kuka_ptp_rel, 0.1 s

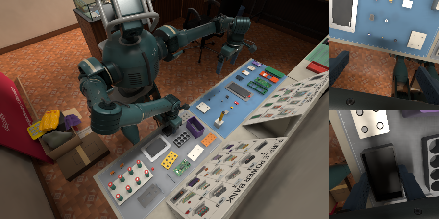R joints 110 15 -118 116 -81 61 3, 343 -26 17, 0 1 -100, 100 1 0, 46. L joints 110 73 -79 115 -71 114 -133, 352 336 234, 0 0 -100, 0 -100 0, 110. Torso joints 398. Base. Camera 669 -351 778, -46 40 -79, 66 75 0

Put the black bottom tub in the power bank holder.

R: PTP_REL {A1 0.70, A2 0.38, A3 0.70, A4 0.24, A5 0.91, A6 0.67, A7 -0.33}
R: GRIP(37.2)
